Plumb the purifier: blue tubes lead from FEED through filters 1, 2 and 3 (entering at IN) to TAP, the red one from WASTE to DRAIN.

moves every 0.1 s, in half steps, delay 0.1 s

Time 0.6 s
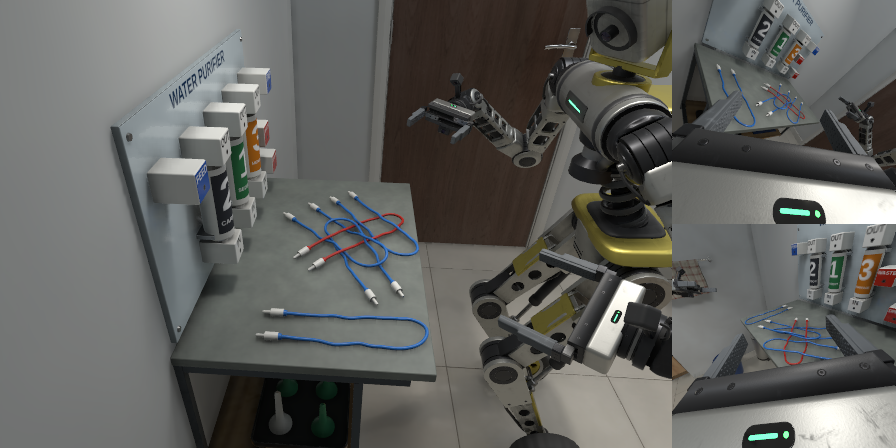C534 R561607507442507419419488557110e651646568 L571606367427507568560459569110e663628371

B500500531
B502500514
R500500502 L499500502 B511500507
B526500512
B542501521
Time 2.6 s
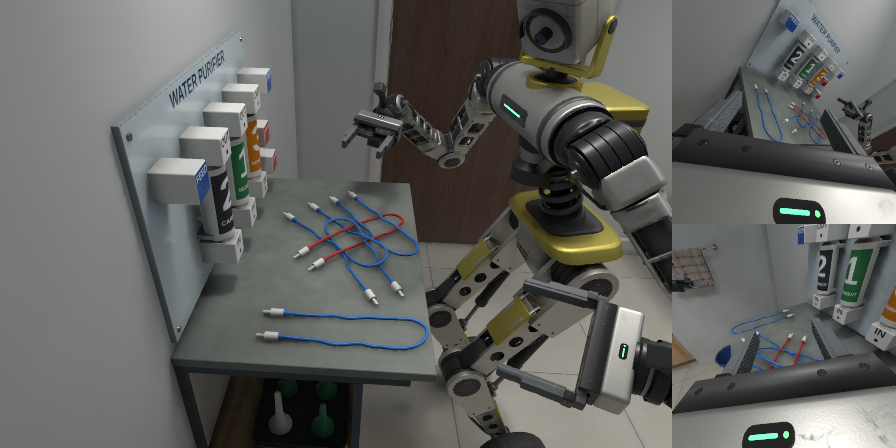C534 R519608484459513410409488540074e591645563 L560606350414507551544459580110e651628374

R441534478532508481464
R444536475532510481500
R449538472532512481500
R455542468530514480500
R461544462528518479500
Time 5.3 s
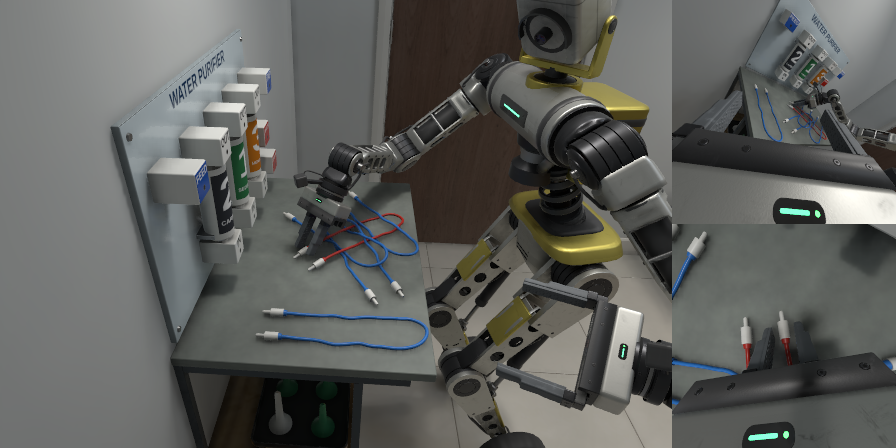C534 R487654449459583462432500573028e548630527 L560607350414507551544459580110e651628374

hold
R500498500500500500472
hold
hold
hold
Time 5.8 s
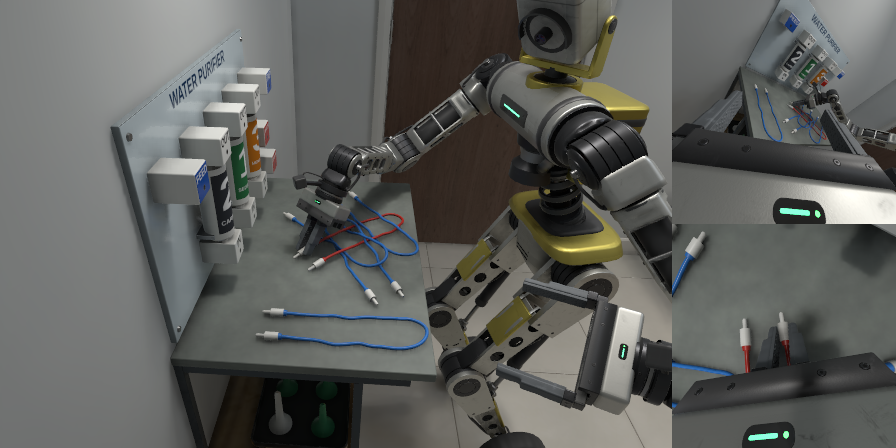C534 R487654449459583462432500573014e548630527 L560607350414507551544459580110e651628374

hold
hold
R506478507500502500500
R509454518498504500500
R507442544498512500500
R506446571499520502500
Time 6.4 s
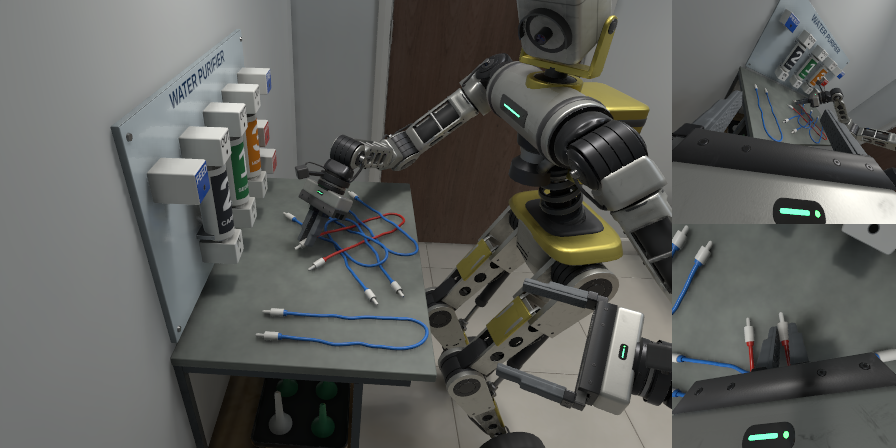C534 R488649451458583462433500574013e548629528 L560607350414507551544459580110e651628374

R500462591497530505500
R497480602497534505500e513500573
R494488605497536505500e515498577
R494490605497536505500
R496490604497536505500
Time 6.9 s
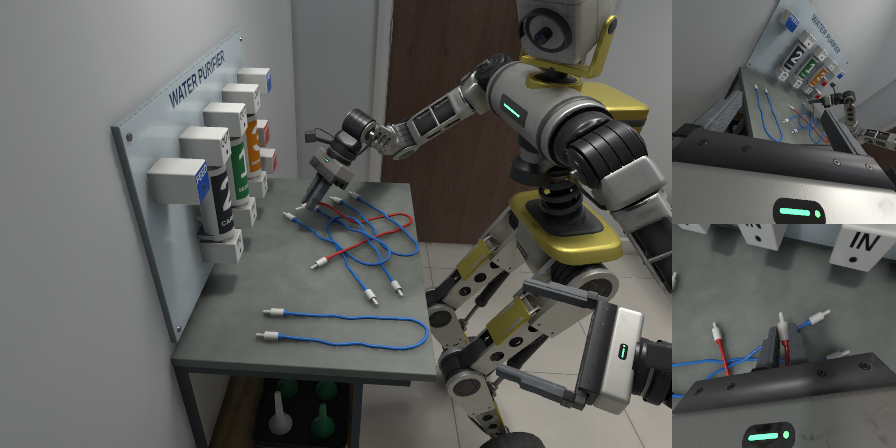C534 R488640477445579474458500591013e550629545 L560607350414507551544459580110e651628374

R494488607500536506500e521486573
R494490607500536506500e521480573
R492488607500536506500
R489490602500534506500
R483492593500532506500
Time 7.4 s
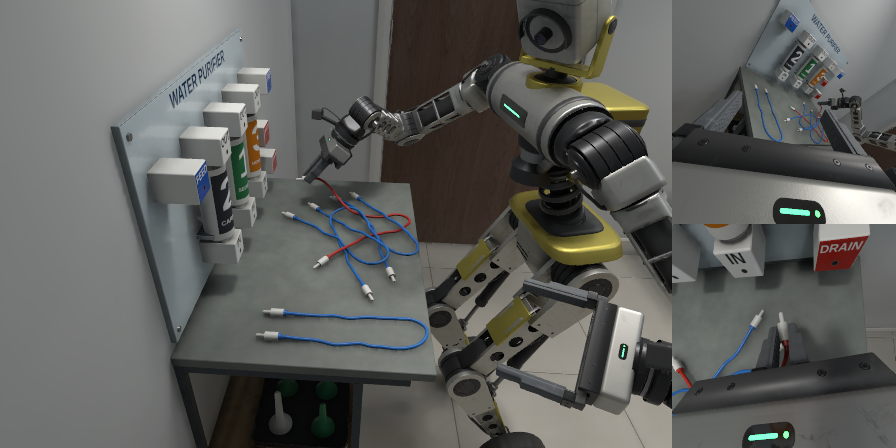C534 R486637503436576491487500599013e557627563 L560606350414507551544459580110e651628374

R474496575501524504500
R468500552500516502500
R472502526500508502500
R482502509
R492500500
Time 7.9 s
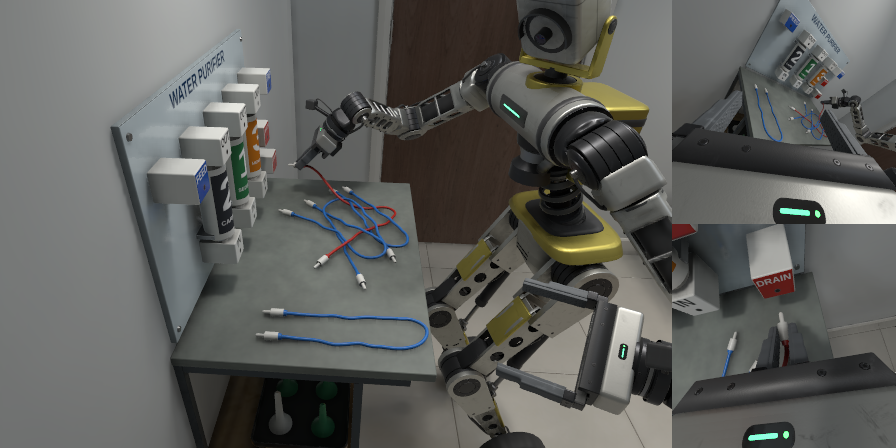C534 R479636520432574504506500600013e560625568 L560606350414507551544459580110e651628374

hold
hold
hold
hold
hold
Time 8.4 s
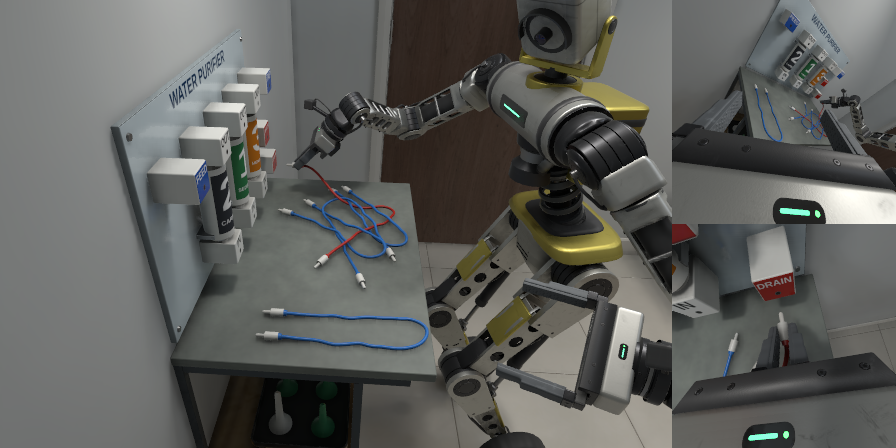C534 R479636520432573504506500600013e559625568 L560607350414507551544459580110e651628374

R488502501
R476502502
R472502503
R471500501
R471500501
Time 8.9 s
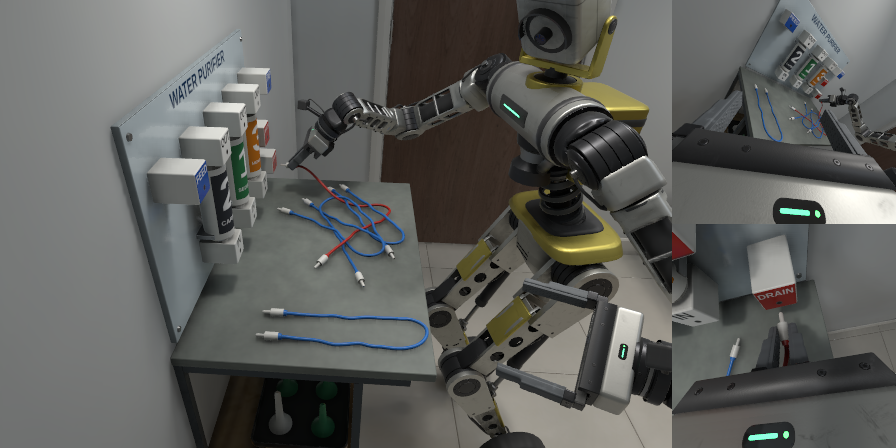C534 R474637521432574504506500600013e558624567 L560607350414507551544459580110e651628374

R474500503
R472500503500500502500
R466500503
R459500502501500504500
R453500502500500508500e486490493
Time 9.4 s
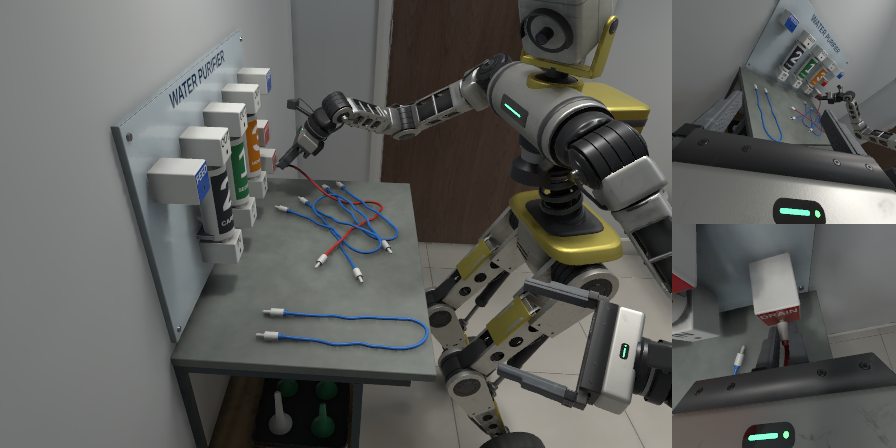C534 R468636521433574505506500600013e554623564 L560606350414507551545459580110e651628374

R457500503e491490498
hold
hold
hold
R484500500498500509500
R502502500497500505500
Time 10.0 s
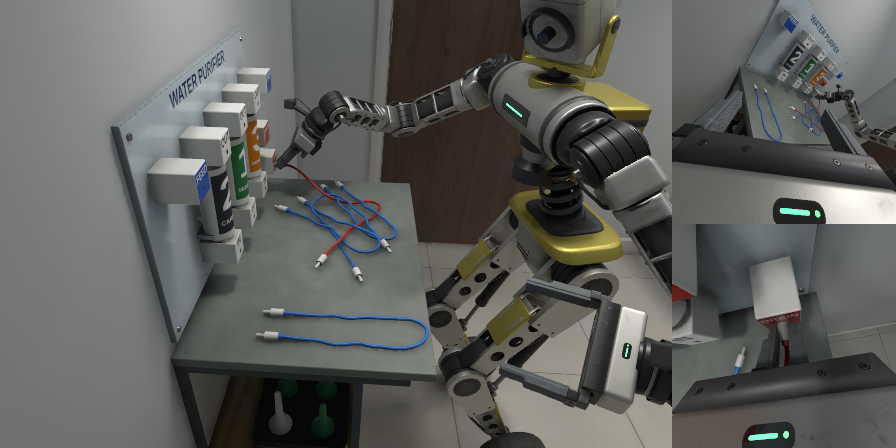C534 R467636521434575505507499600013e553621564 L561606350414506551545459580110e651628374

R506502499
hold
hold
hold
R504502499500500500515
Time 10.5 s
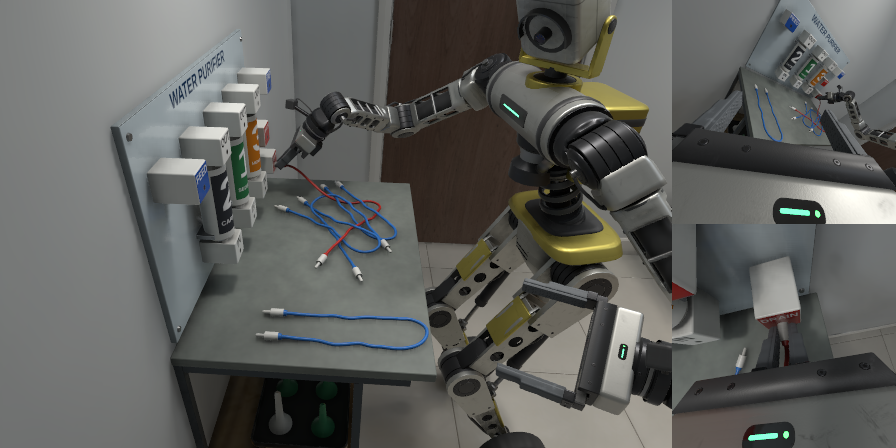C534 R467636521432573504507500600013e554622565 L560607350414507551544459580110e650628374

hold
hold
R502498500
hold
hold
hold
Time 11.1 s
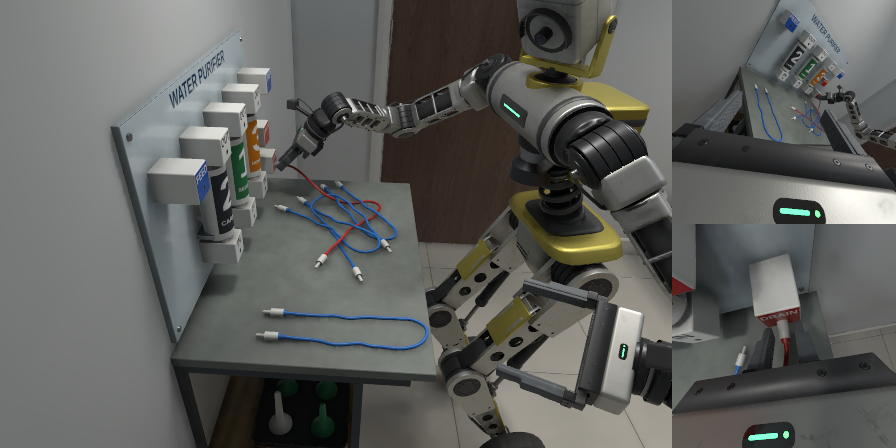C534 R468637521432573505507500600028e554622565 L560606350414507551544459580110e651628374

R516480498 L487506522498502499460
R534456497500498500500 L475512546493504496460
R550432502500496500500 L462516570490504492460
R559416504500494500500e496464532 L453520582487504491460
R560406509500490498500e496448542 L449524591485506491460
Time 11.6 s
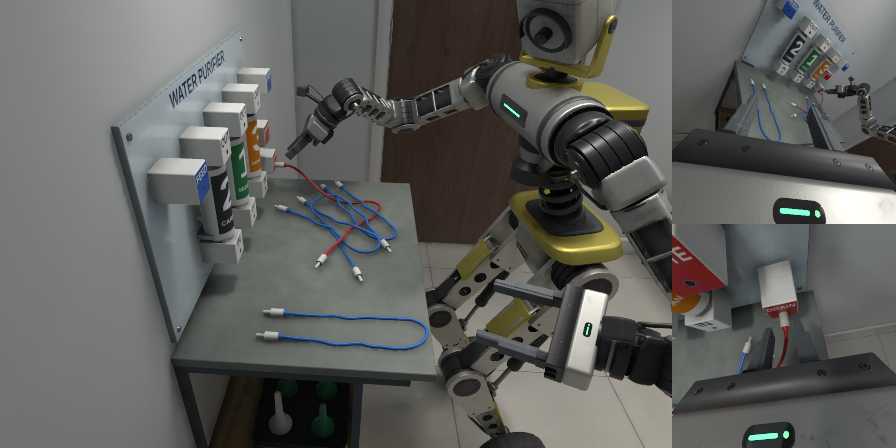C534 R476626521432573503505500600028e554620568 L554609362416513553545462581052e651629375

R558404516501484498500e500446541 L447524592485506491500
R555404521501482498500 L448524594485506491500
R554406525500480498500e508444541 L448524594485504491500
R555412538500478498500e527438559 L449524591485504491500
R557422554500476498500 L449524591485504489500
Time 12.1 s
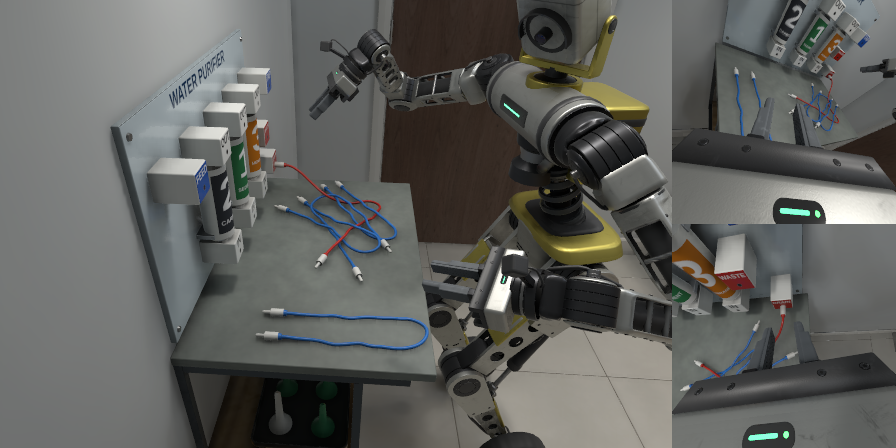C534 R491601526433574493490500599028e555606578 L539616386420527554546469583028e649627372

R552446573500476498500 L447524592485504489500
R545470586500478498500 L447524592487504491500
R532490578500482500500e597474556 L450522587487504491500
R522500562500486500500e580486537 L454520580487504491500
R513506542500490500500 L456520571487502491500e400490472
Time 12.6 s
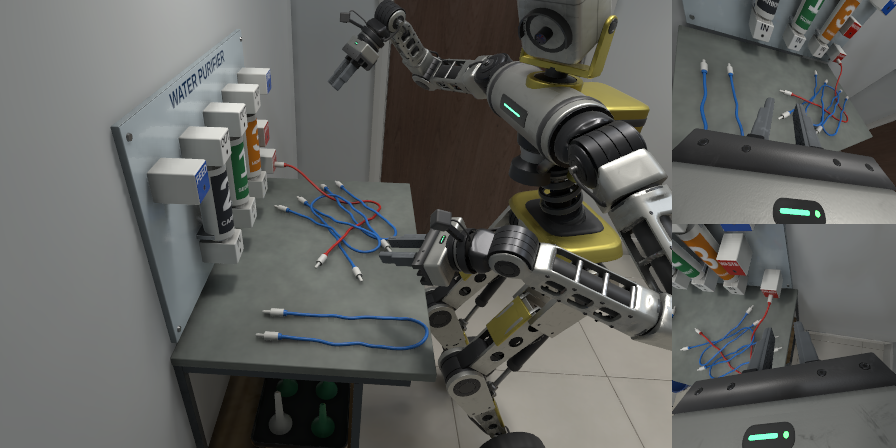C534 R503591545436574480471500596028e575595596 L526622411426540553547475585028e634618357

R506504525 L457520567488502493500e402542513
R502502516500498500500 L458520569488502493500e399570540
L452522578487502491500e389570557
R501502504 L448522588487502489500e380554564
L447522590485502489500e381534568
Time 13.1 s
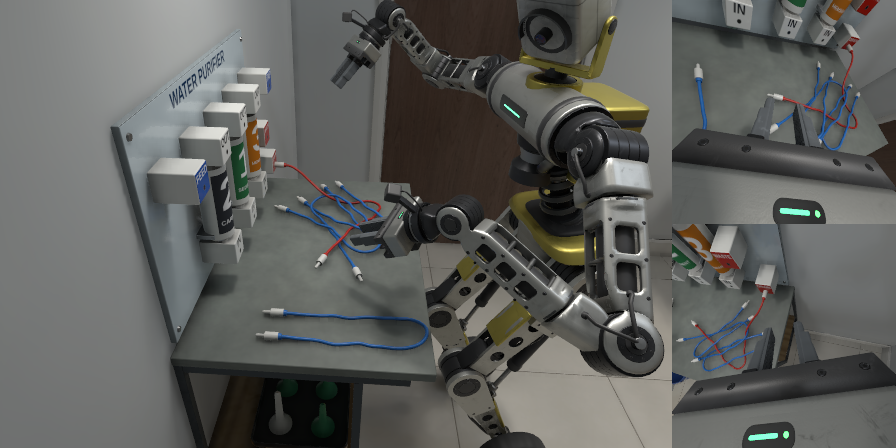C534 R504591551437574478467500594028e583595599 L514627431430552550548481586028e607627361

L449522590485502489500e389524574
L449522590485502489500e397518582
L449524591485502491500
L449524591485502491500
L449522590485502489500
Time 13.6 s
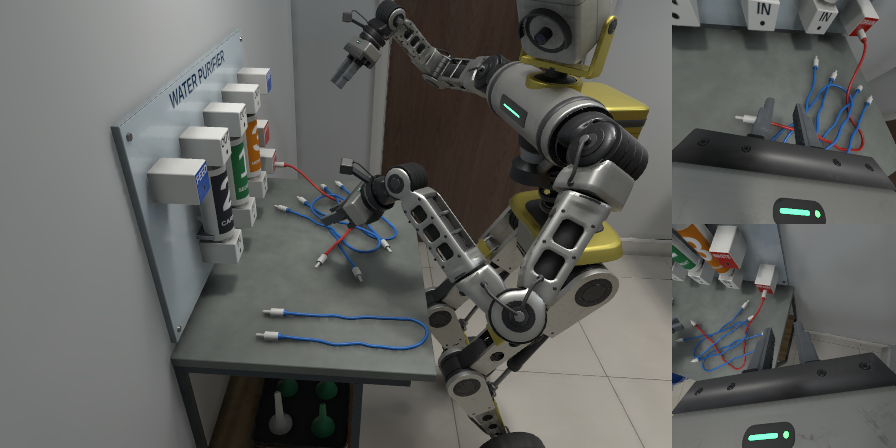C534 R504591551437574478467500594028e583595599 L500634455437564543548489587028e578634382

L448522588485502489500
L449522590487500489500
L450522587487500491500
L451522585487500491500e447458584
L459520572490500492500e450446562
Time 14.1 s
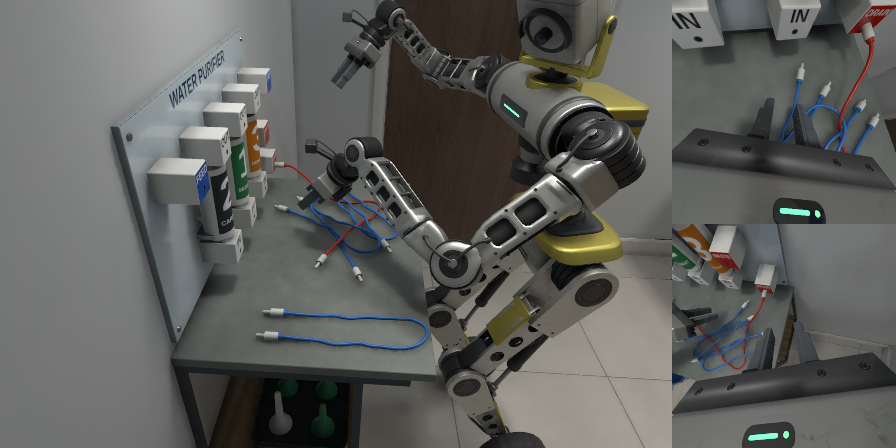C534 R504591551437574478467500594028e583595599 L486639479444575534548497587028e559628406

L467516556492500494500e462450547
L477510533495500495500
L488506519
L496504507
hold
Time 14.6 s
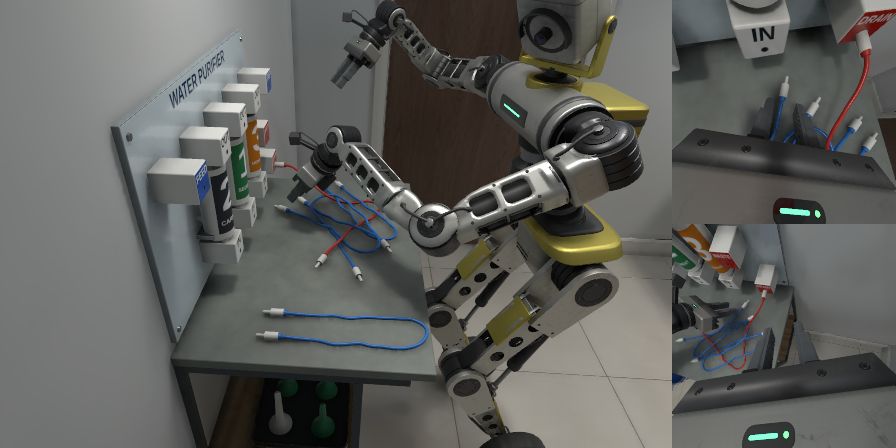C534 R504591551437574478467500594028e583595599 L480642490447580529548500588028e550618419

L500500498500500500500
hold
hold
L485520506500502500500
L472540513500506500500
L467550517e495488520
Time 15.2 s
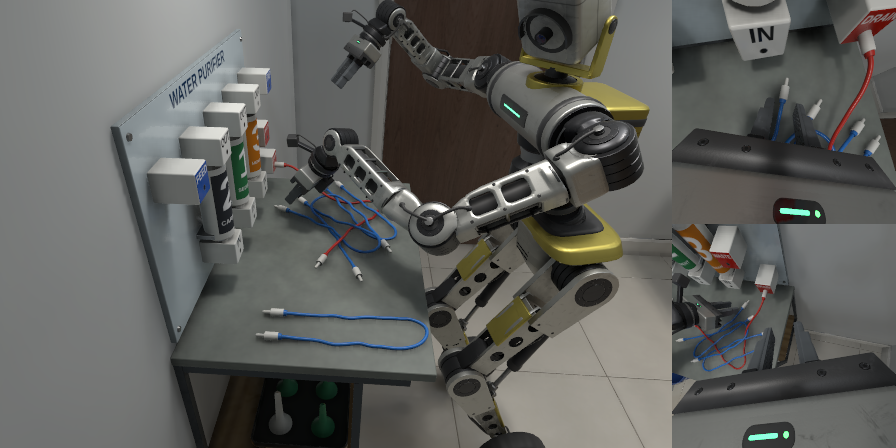C534 R504591551437574478467500594028e583595599 L477645491448580529549500587028e550618420

L469546516e493484520
L478534512
L488520509
hold
hold
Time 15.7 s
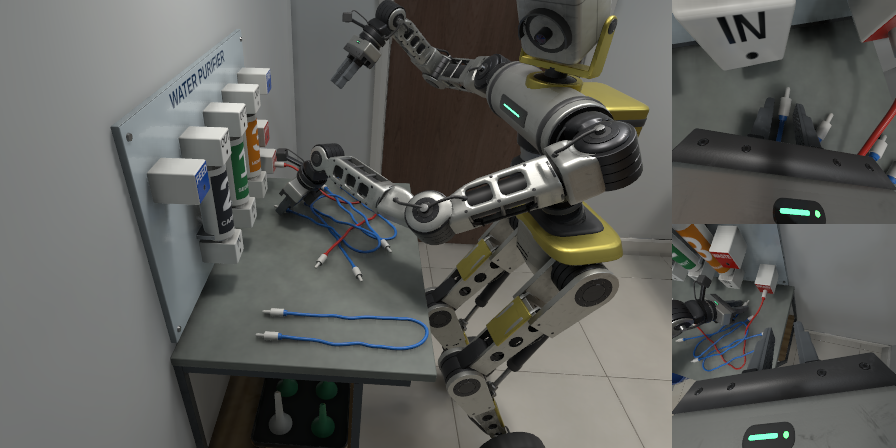C534 R504591551437574478467500594028e583595599 L471654494448580530551500586028e549615425

hold
hold
L500500500500502500472
hold
hold
hold
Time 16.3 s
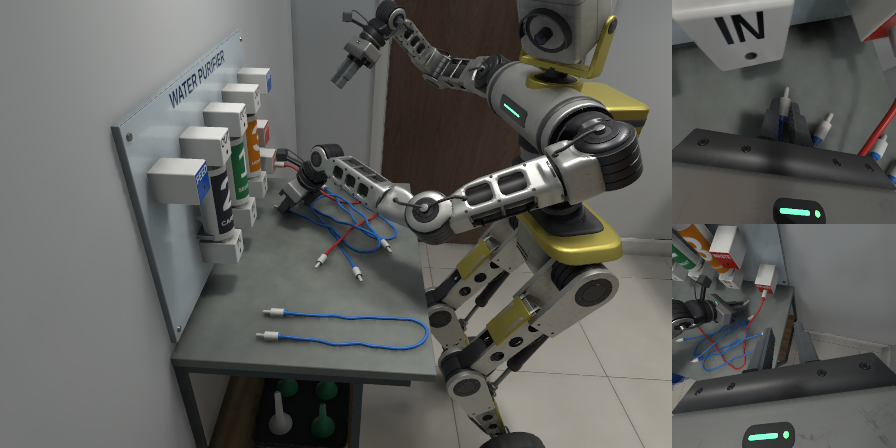C534 R504591551437574478467500594028e583595599 L471654494448580531551500586013e549615425

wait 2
L505478495500498500500
L511456485
L515444461500494500500
L516446434500488500500
L513460412500484500500
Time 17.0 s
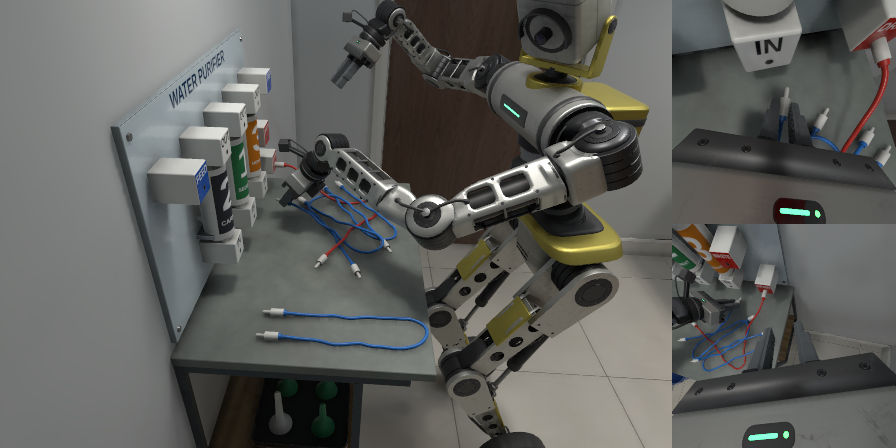C534 R504591551437574478467500594028e583595599 L473647491447580530549500587013e549615420

L510478401500480498500
L509488397500478498500
L510490394500478500500
L510488394500480500500
L508488395500480498500
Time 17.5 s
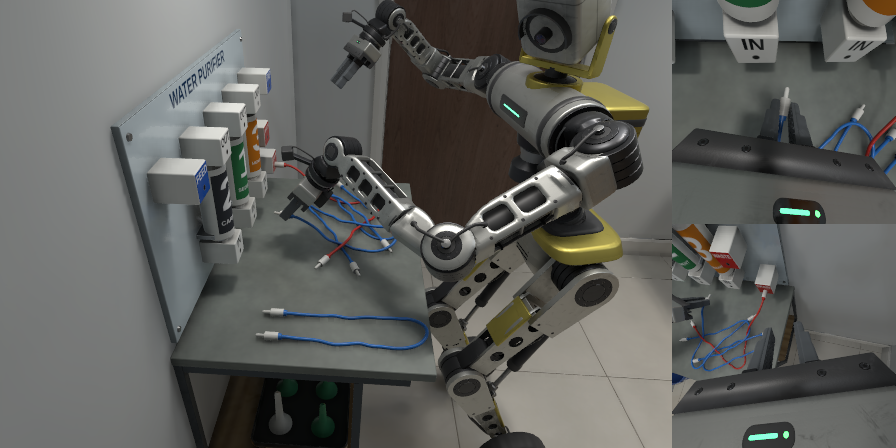C534 R504591551437574478467500594028e583595599 L477639462442579519531500595013e552617400

L507488397500478498500
L507488397500478500500
L501490401500480500500
L495492408500482500500
L482496430500486500500
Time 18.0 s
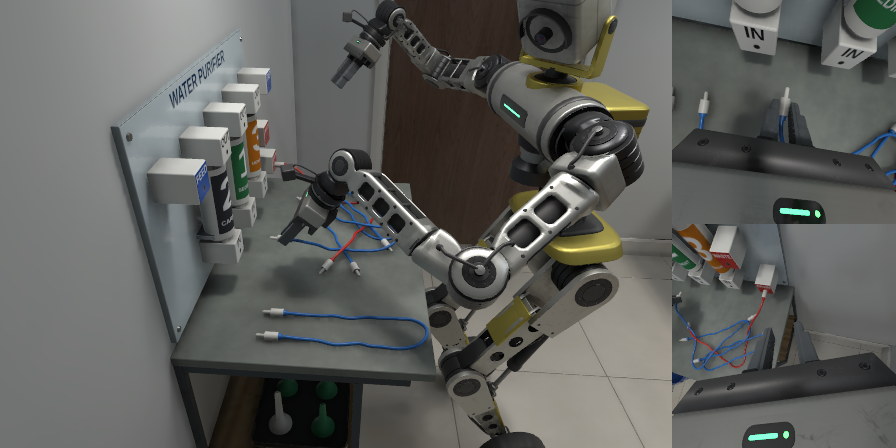C534 R504591551437574478467500594028e583595599 L478636437440580509514500599013e559616384

L474498453498490500500
L473500476498494500500
L482502494
L492502500
hold
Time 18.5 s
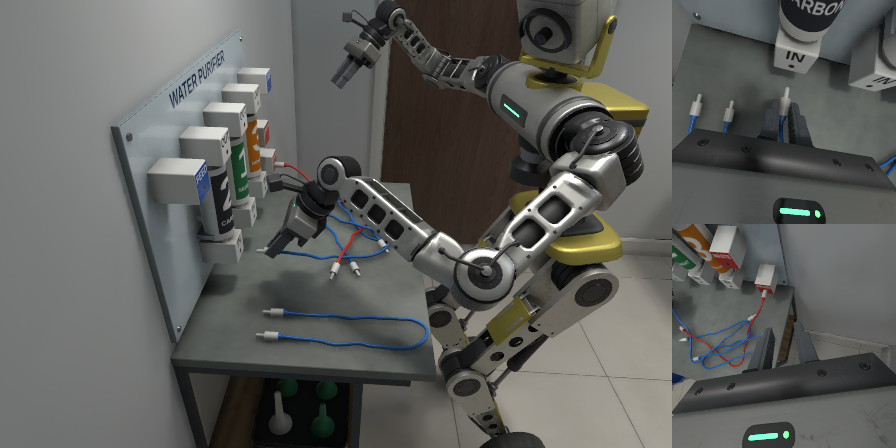C534 R504591551437574478467500594028e583595599 L473636426440580504506500600013e560615381

hold
hold
hold
hold
L488502501
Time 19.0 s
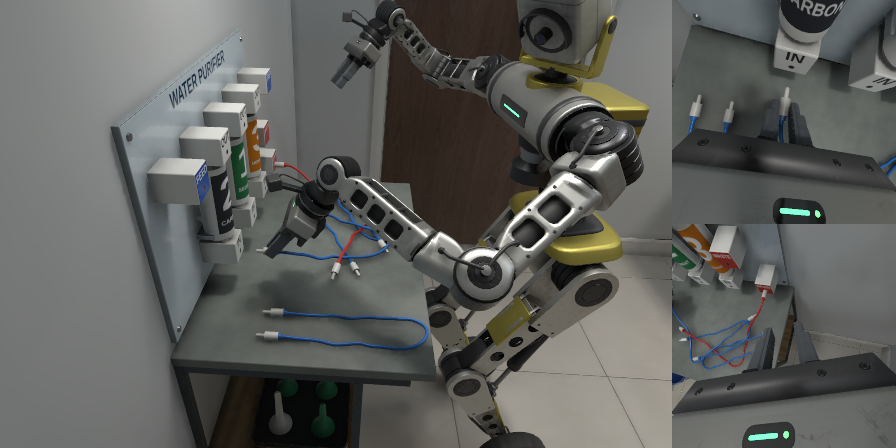C534 R504591551437574478467500594028e583595599 L473636426440580504506500600013e560615381

L478502502
L472500503
L472498503
L473500501
L474500503
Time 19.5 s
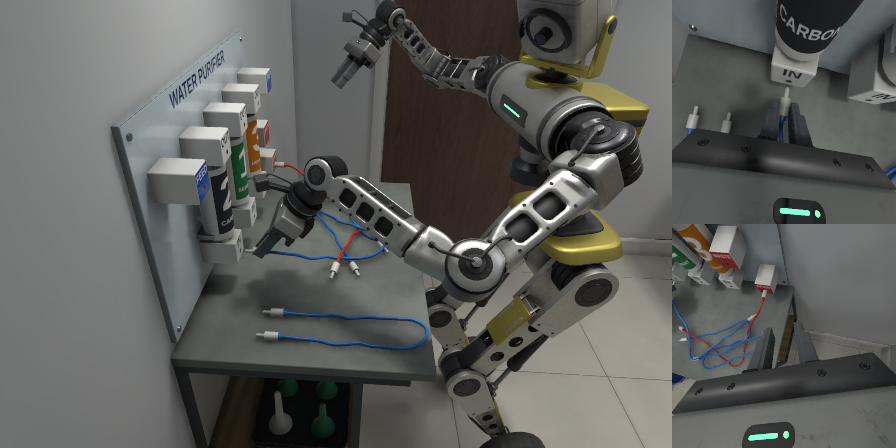C534 R504591551437574478467500594028e583595599 L467636426440580504506500600013e557613384

L469498502
L466498503500500502500
L459500502501500506500
L455500503500500508500
L459500502501500510500
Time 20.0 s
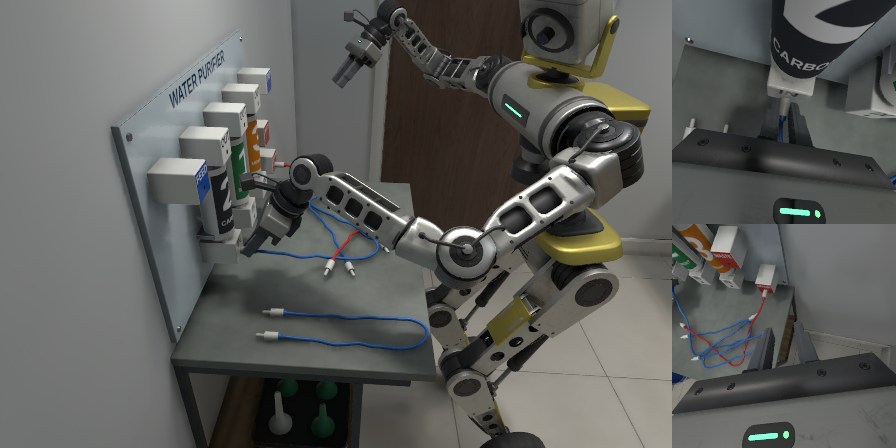C534 R505591551436574478467500594028e583595599 L461636426441580504506500600013e553611389

L463500501
L464500503
hold
hold
L466500503
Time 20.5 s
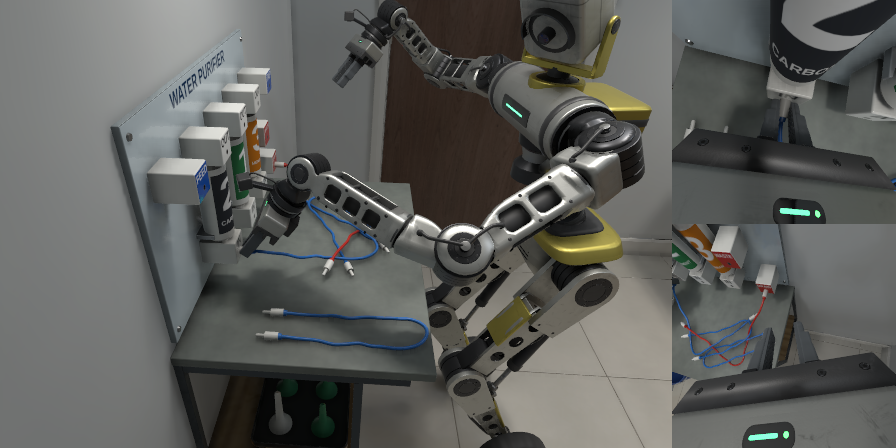C534 R505591551436574478467500594028e583595599 L461636426441581503506501600013e553610390

L471500501502502510500
L492500500501502506500
L504500501501500504500e511514493
L506500500
hold
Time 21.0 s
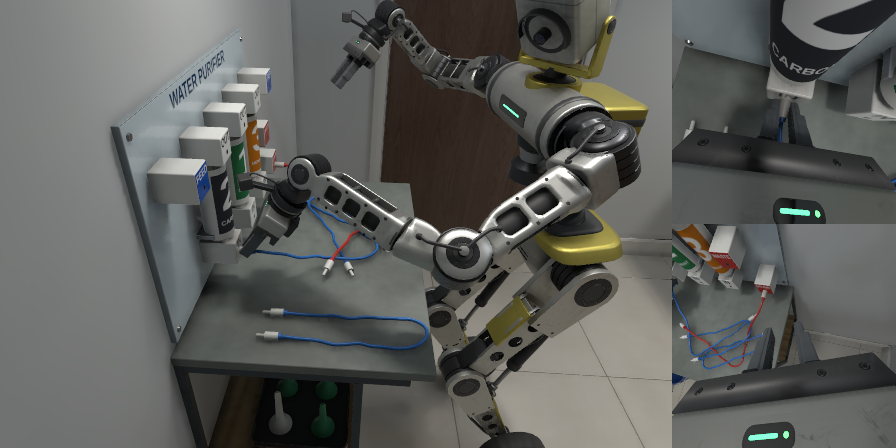C534 R504592551437574478467500594028e583595599 L461636426440580503506500600013e553611389

hold
hold
L504500501500500500515
hold
hold
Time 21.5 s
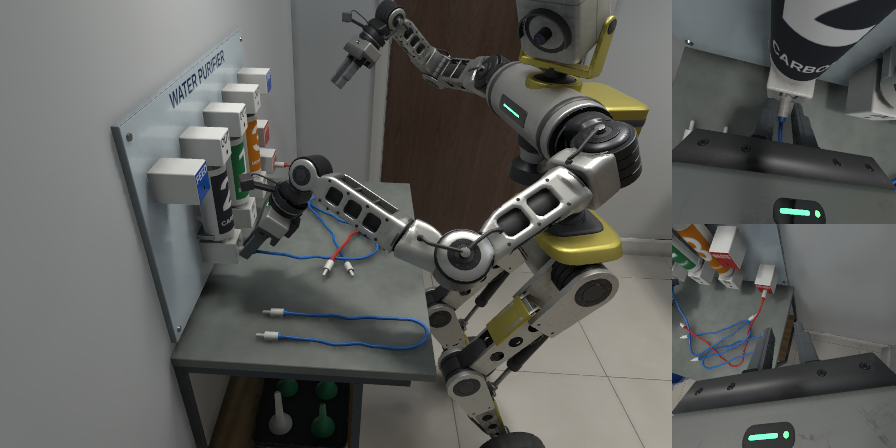C534 R504591551437574478467500594028e583595599 L461636426440580503506500600022e554612389

hold
hold
hold
L516482498
L532464496
L549452481500502500500
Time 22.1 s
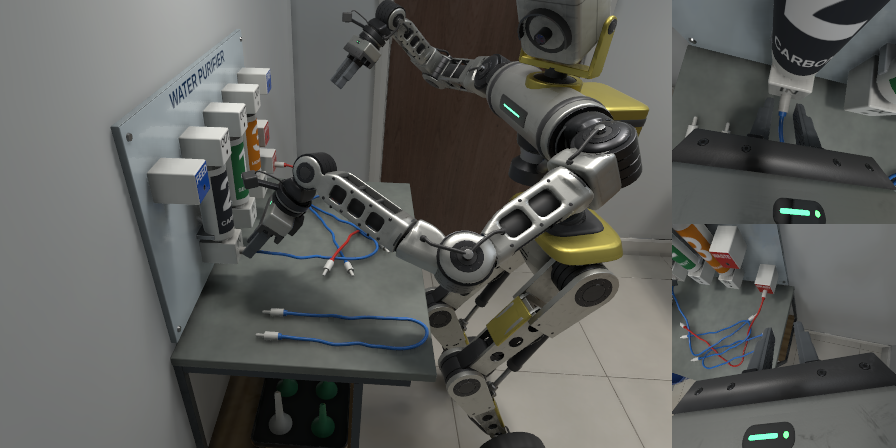C534 R504591551437574478467500594028e583595599 L464634426440580503506500600028e554612388

L559458464
L555488441502504500500
L544520423502506500500
L537540412500506498500
L535542413500506498500
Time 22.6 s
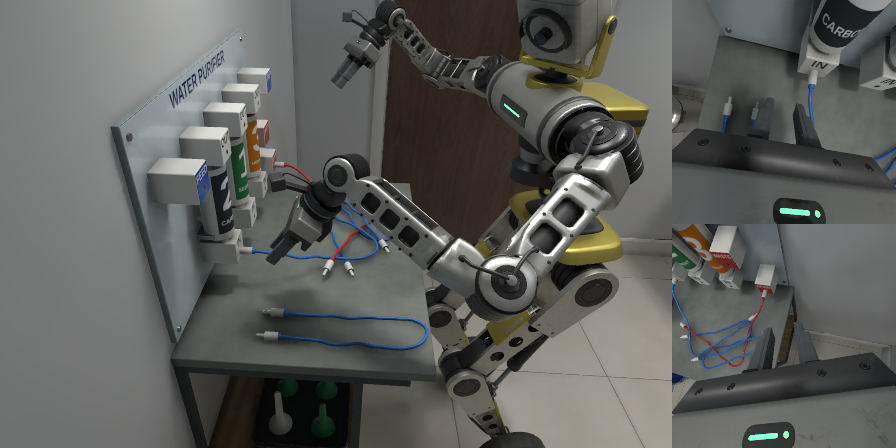C534 R504591551437574478467500594028e583595599 L477630412440580506509500600028e564612373

L534542415500506500500
L533540419500506500500
L526534433500506500500
L520526449
L512516466
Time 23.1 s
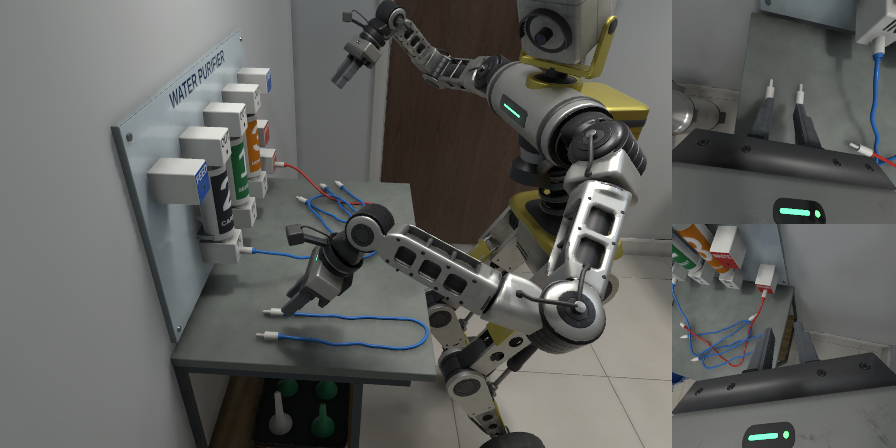C534 R504591551437574478467500594028e583595599 L485641392440580509515500599028e582613360

L507510480
hold
hold
hold
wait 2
L484520500500494500500
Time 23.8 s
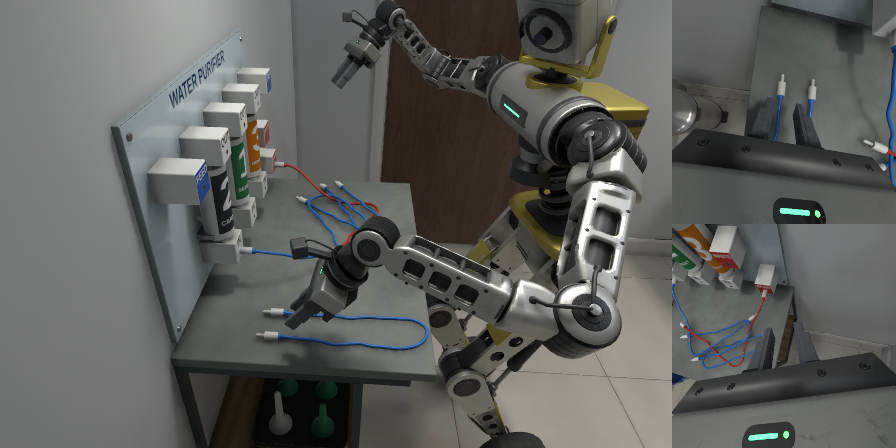C534 R504591551437574478467500594028e583595599 L487642388440580509515500599028e585612357

L467540498500488500500
L459550500500490500500
L463546501500494500500
L473534501
L484520500
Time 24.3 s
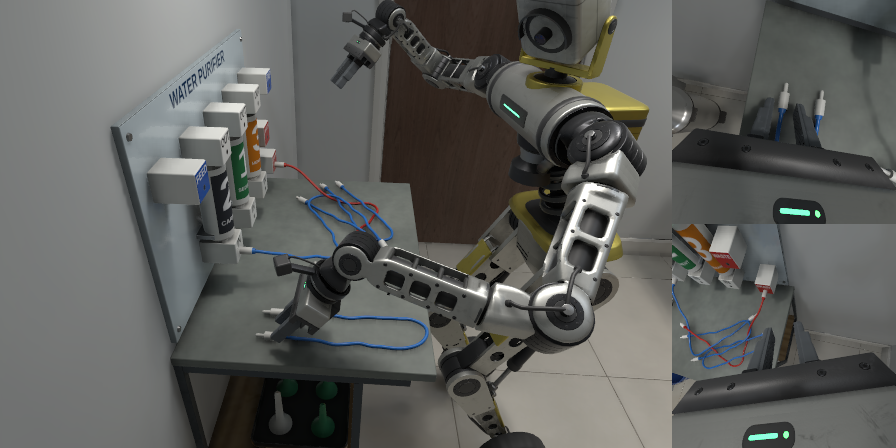C534 R504591551437574478467500594028e583595599 L479652388440580505508500600028e580617363

L494508500
hold
hold
L500500500
L500500500500500500472
hold
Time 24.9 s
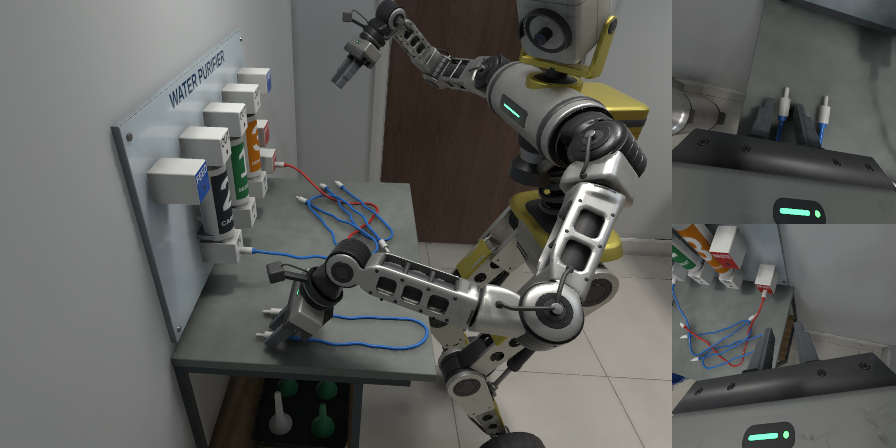C534 R504591551437574478467500594028e583595599 L477654388440580505508500600028e579618365

hold
hold
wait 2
L506474499
L512444499
L513414503
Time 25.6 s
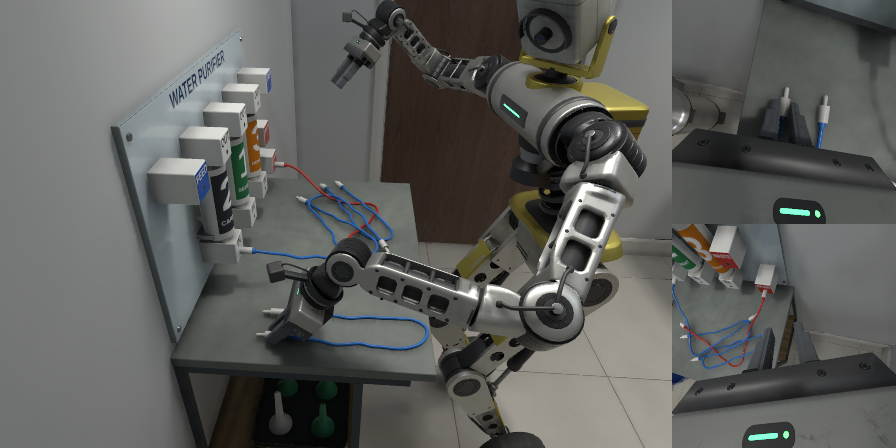C534 R504591551437574478467500594028e583595599 L477653388440580505508500600013e579617364

L510400508
L504390509500498500500
L501388510
L497388511
L497388513
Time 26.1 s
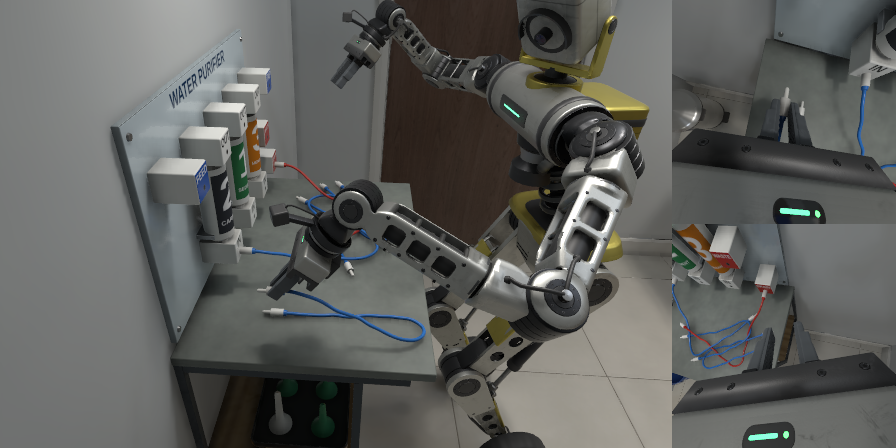C534 R504591551437574478467500594028e583595599 L479626389440580504507500600013e575608361

L497388513
L495388512
L491392513
L485400512500498500500
L474422511
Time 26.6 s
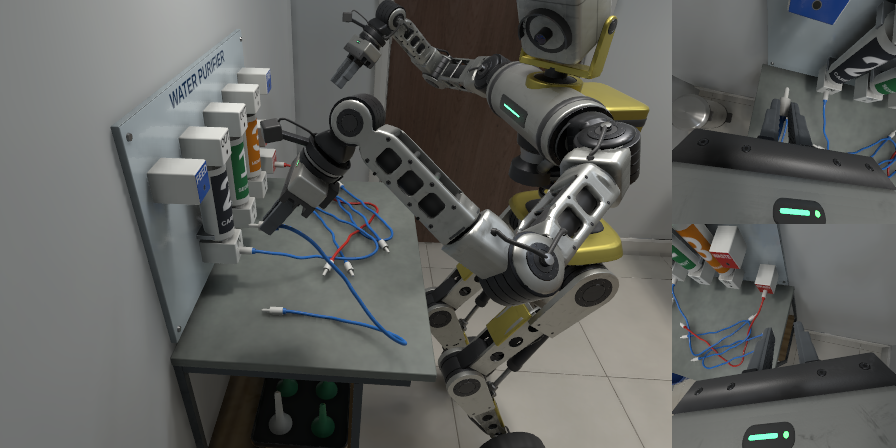C534 R504591551437574478467500594028e583595599 L478596393440580505507500600013e564595365

L467446508
L470474504
L478492502
hold
L496502501
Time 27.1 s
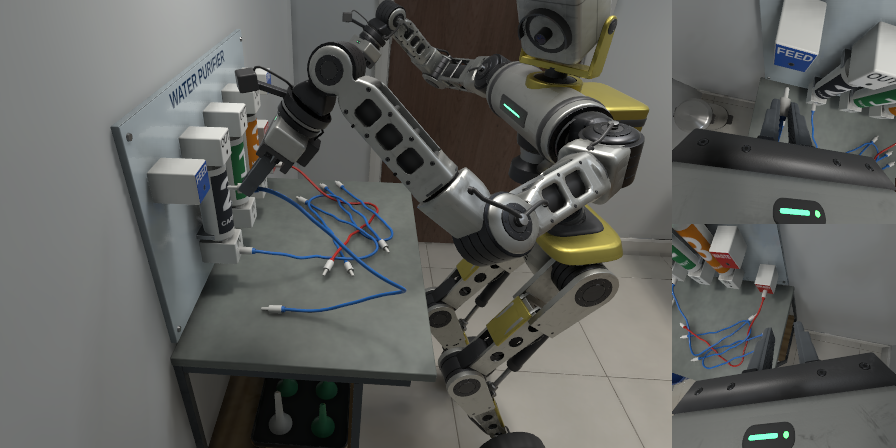C534 R504591551437574478467500594028e583595599 L471583395440580504506500600013e556585372

hold
hold
hold
hold
hold
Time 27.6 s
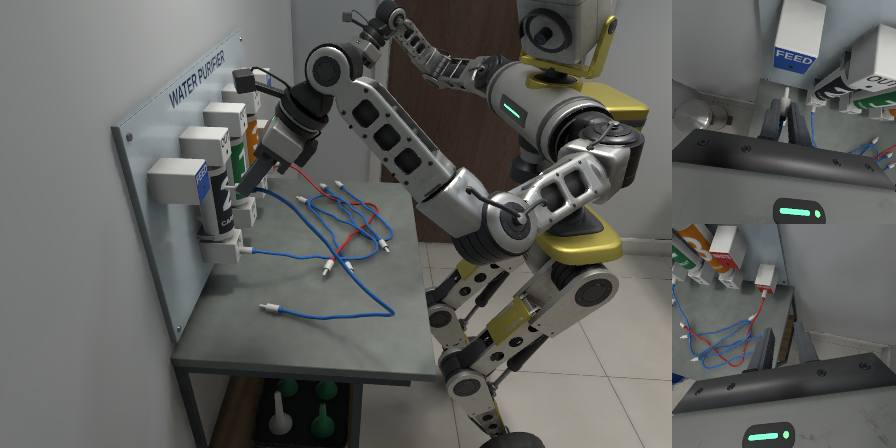C534 R504591551437574478467500594028e583595599 L471584395440580504506500600013e556585372

hold
hold
hold
L489498499
L479498499
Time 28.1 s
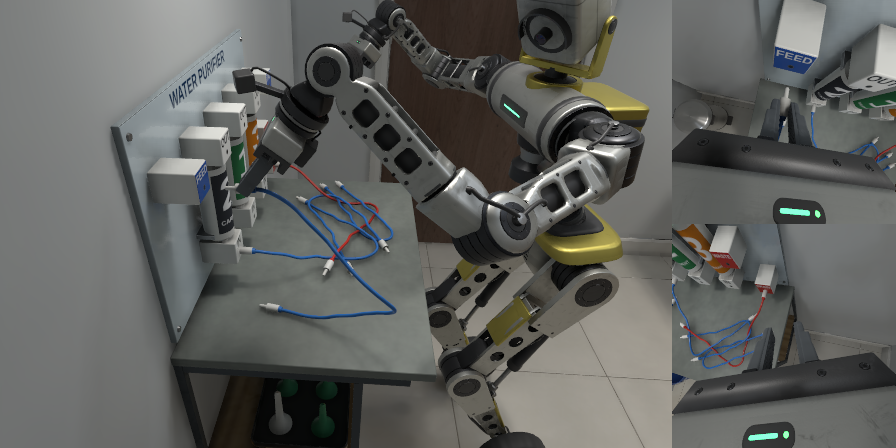C534 R504591551437574478467500594028e583595599 L471584395440580504506500600013e556585372

L471500501
L471500501
L471500501
L474498503
L470498504
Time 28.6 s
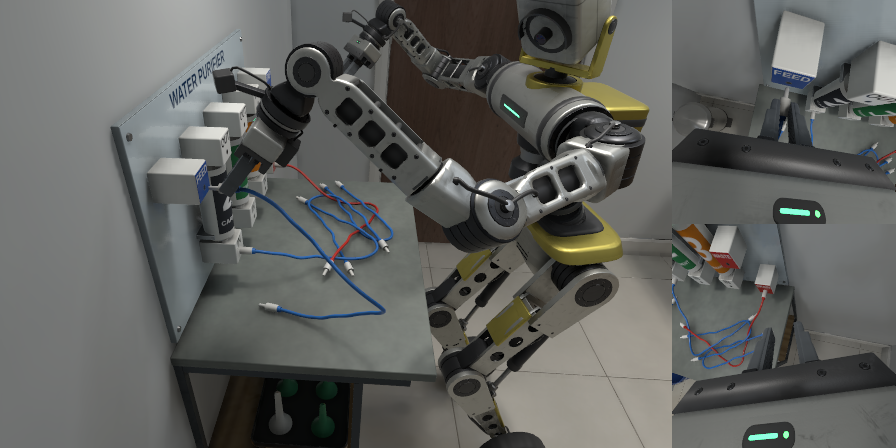C534 R504591551437574478467500594028e583595599 L464584395440580504506500600013e553583376

L468500502499500502500
L459498502500500506500
L455498501501500510500
L455500501
L457500503
